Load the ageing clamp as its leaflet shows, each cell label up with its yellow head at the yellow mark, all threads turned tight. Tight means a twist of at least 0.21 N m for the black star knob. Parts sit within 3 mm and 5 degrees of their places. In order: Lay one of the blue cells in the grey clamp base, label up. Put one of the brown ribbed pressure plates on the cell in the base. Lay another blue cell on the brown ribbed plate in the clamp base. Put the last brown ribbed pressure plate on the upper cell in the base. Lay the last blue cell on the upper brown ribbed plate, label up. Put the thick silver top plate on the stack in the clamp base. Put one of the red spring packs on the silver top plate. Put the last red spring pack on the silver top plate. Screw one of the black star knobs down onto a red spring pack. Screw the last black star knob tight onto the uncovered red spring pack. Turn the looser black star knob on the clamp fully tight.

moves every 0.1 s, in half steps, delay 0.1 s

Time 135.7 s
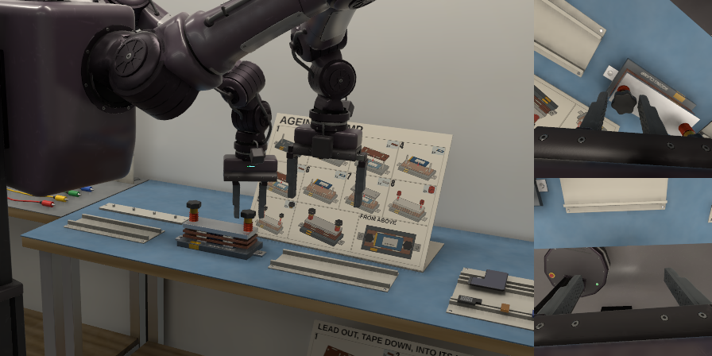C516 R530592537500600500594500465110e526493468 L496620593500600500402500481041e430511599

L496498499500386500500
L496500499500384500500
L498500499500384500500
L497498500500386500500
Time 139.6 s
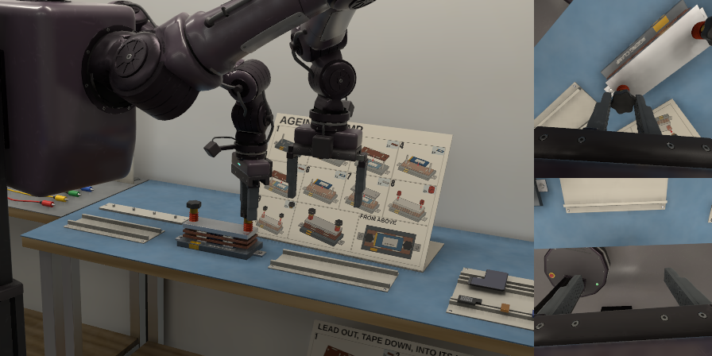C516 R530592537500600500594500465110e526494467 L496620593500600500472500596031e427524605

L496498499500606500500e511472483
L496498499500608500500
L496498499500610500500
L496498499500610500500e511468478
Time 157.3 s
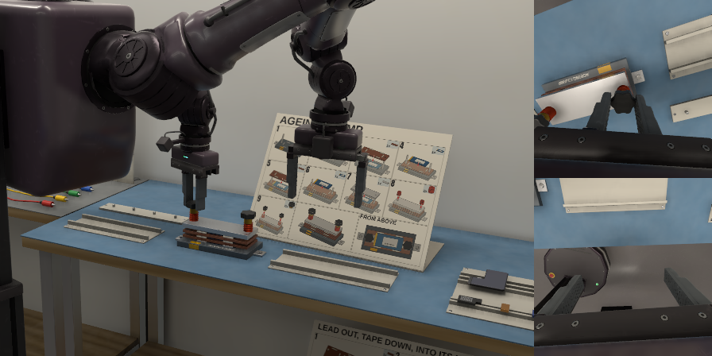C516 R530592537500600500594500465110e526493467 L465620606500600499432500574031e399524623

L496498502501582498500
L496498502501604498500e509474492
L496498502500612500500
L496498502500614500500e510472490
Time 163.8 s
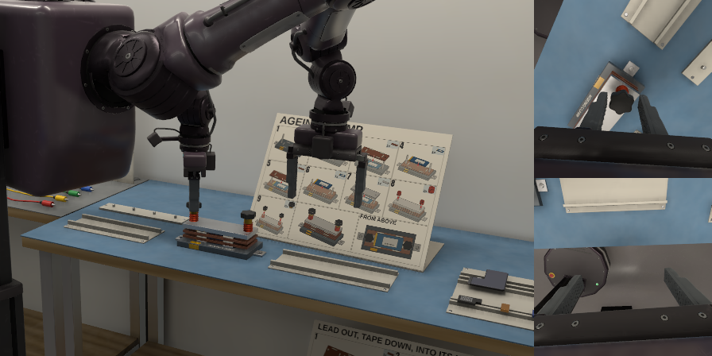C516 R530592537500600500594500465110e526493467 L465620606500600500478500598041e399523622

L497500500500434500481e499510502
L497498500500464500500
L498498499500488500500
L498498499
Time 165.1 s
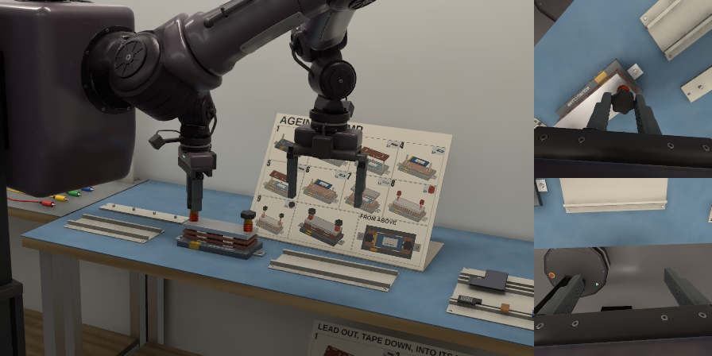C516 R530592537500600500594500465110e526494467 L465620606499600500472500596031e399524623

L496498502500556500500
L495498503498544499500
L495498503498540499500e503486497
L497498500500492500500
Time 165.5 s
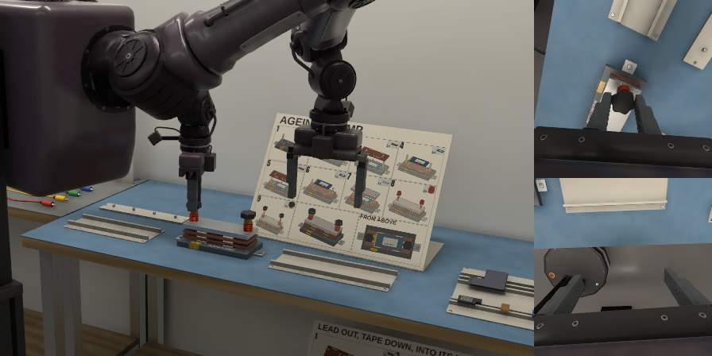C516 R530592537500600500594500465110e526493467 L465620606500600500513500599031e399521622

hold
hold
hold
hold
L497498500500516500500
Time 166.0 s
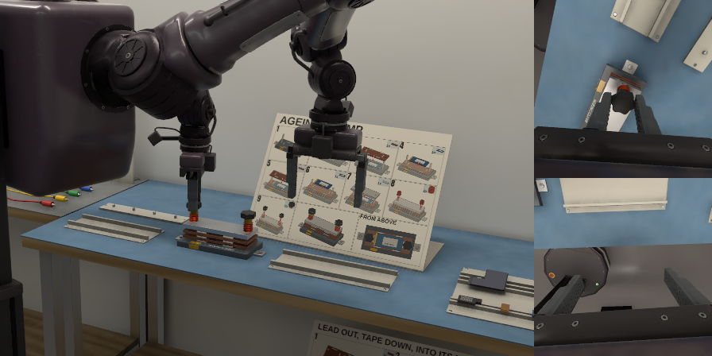C516 R530592537500600500594500465110e526493467 L465620606500600500506500600031e400521622

L497498500500534500500
L497498500500552500500
L497500500500564500500
L497498500500558500500
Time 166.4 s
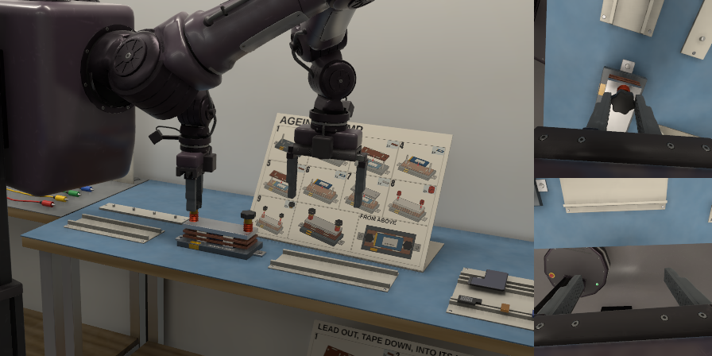C516 R530592537500600500594500465110e526493467 L465620606500600500528500596031e400520622

L497498500500546500500
L497498500500526500500
L497498500500510500500
hold
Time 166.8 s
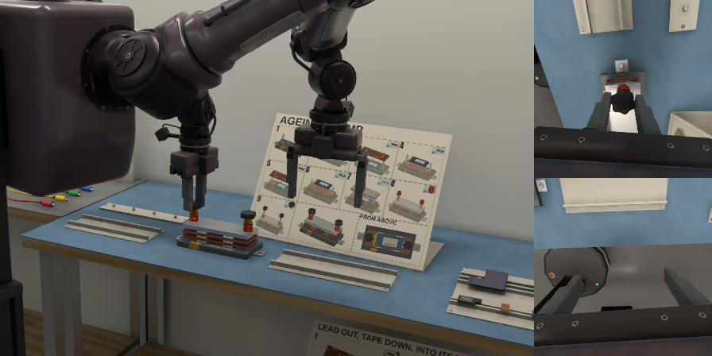C516 R530592537500600500594500465110e526493467 L465620606500600500556500583031e400518621

hold
L497498500500528500500
L497498500500558500500
L497498500500584500500e510476490
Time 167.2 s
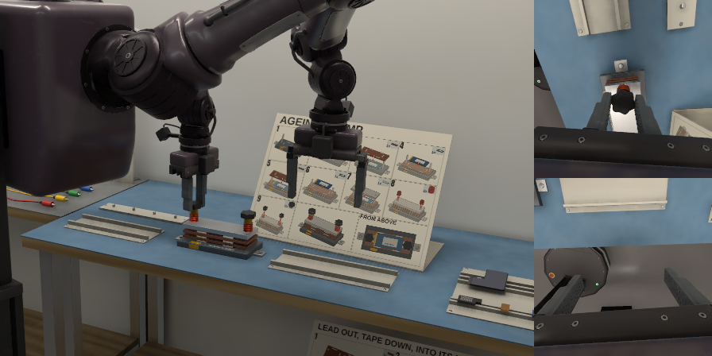C516 R530592537500600500594500465110e526493467 L465620606499600500563500578031e401518621

L497500500500604500500
L497500500500612500500
L497500500500610500500e514472486
L499500502500584500500
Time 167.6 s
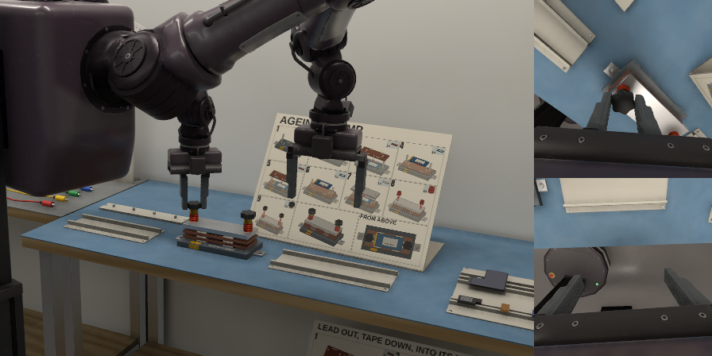C516 R530592537500600500594500465110e526494467 L465620606499600500598501517031e403513619

L499498502500556500500
L497498500500488500500
hold
hold
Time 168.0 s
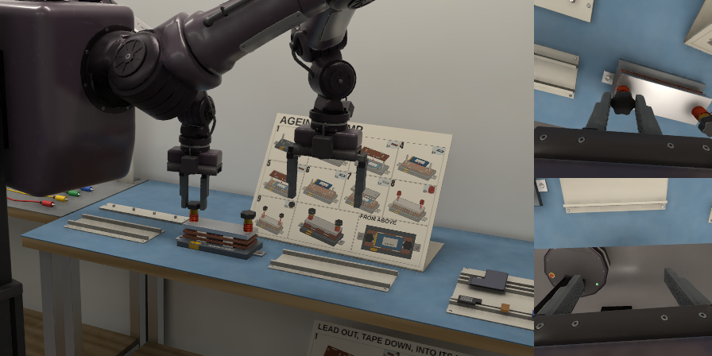C516 R530592537500600500594500465110e526494467 L465620606499600500599501485032e404510618

hold
hold
L497500497500514500500
L497500497500532500500
L497500497500554500500
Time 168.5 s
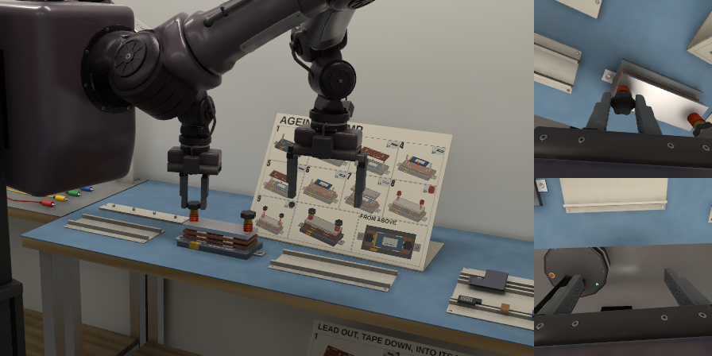C516 R530592537500600500594500465110e526494467 L465620606499600500599501486032e403510618

L497500497498564499500e505498497
L497500500498558499500
L497498500500544500500
L497498500500526500500
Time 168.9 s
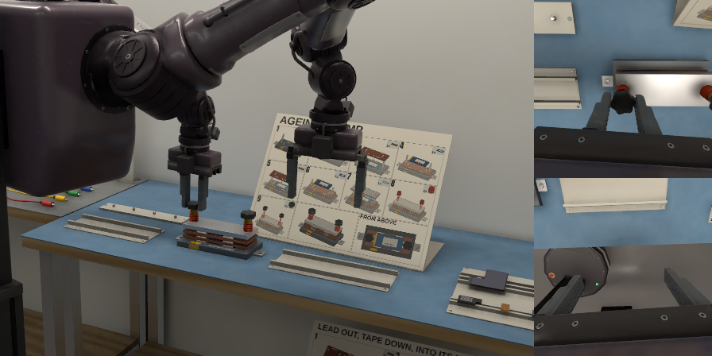C516 R530592537500600500594500465110e526494467 L465620606499600500586500449032e404509617

L496498499500512500500
hold
hold
L497498500500504500513
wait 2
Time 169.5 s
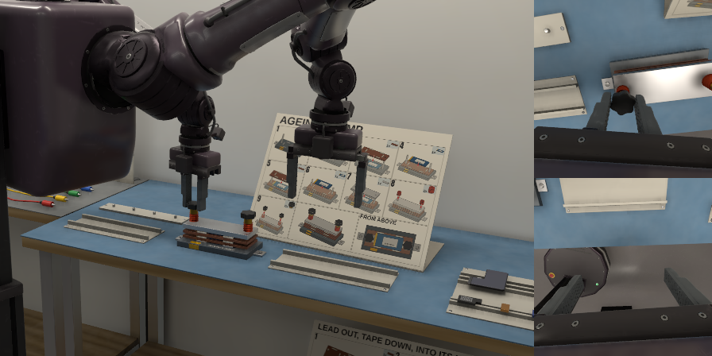C516 R530592537500600500594500465110e526494467 L465620606499600500580500441031e404508617

hold
hold
hold
L498488499501500498516
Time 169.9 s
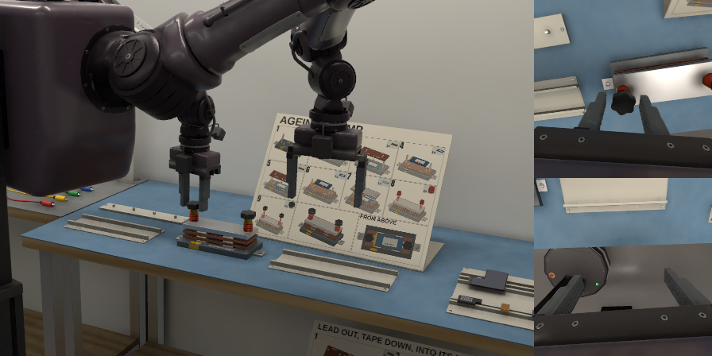C516 R530592537500600500594500465110e526494467 L465620606499600500580500439044e404508617

L498470499
L491448495
L479430491
L458426479
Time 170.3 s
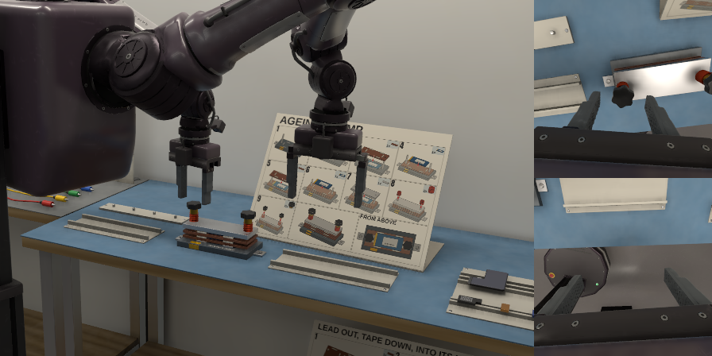C516 R530592537500600500594500465110e526494467 L465614606500600500580500439060e402505616

L437432464
L426442458
L429452460
L441462467
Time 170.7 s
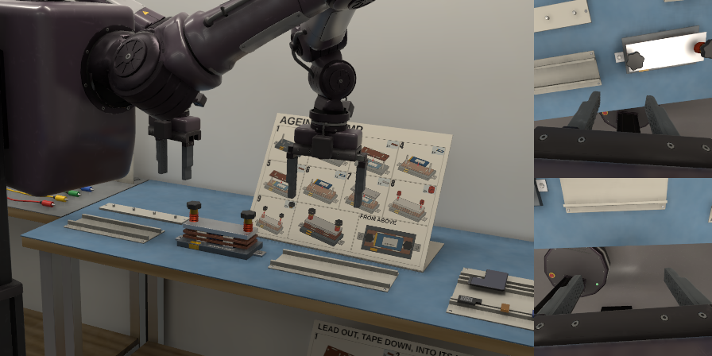C516 R530592537500600500594500465110e526494467 L453599599500600501580500439060e388496617

L458474476
L473484486
L488492493
hold
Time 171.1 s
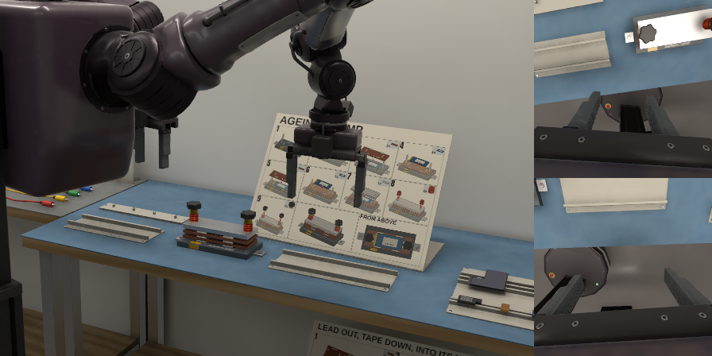C516 R530592537500600500594500465110e526494468 L444593594500600501580500440060e379494616

hold
L497500500
hold
L497500500
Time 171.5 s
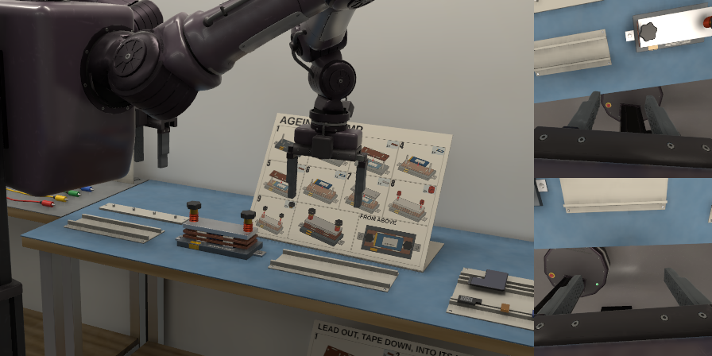C516 R530592537500600500594500465110e526494467 L444593594500600500580500439060e379494616

hold
hold
hold
hold
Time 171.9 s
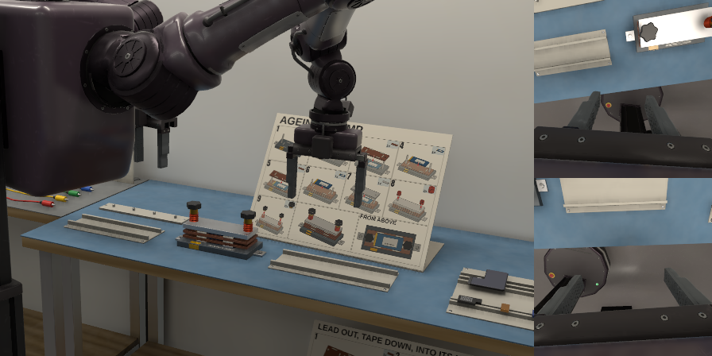C516 R530592537500600500594500465110e526494467 L444593594500600500580500440060e379494616

hold
hold
hold
hold
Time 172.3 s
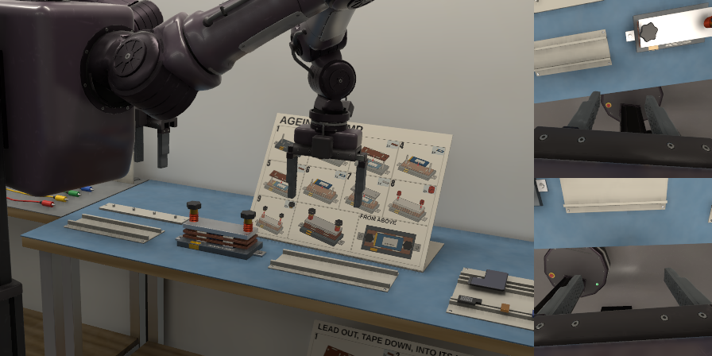C516 R530592537500600500594500465110e526494467 L444593594500600500580500440060e379494616

done
